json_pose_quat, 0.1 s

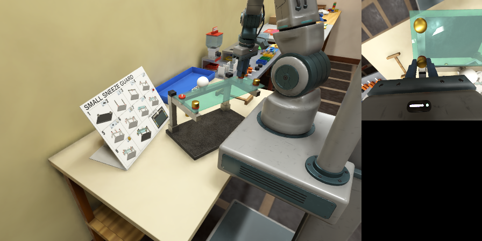R 323 -264 248, 4 -2 -100, 26 96 -1, 25. Base. Camera -33 638 630, 51 -65 -56, -80 -61 -2
{"arm": {"position": [0.323, -0.264, 0.248], "rotation": [0.021, 0.133, 0.991, -0.007], "gripper": 0.025}, "base": [0.000, 0.000, 0.000]}

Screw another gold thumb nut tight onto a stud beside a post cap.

{"arm": {"position": [0.323, -0.263, 0.248], "rotation": [0.022, 0.133, 0.991, -0.002], "gripper": 0.035}}
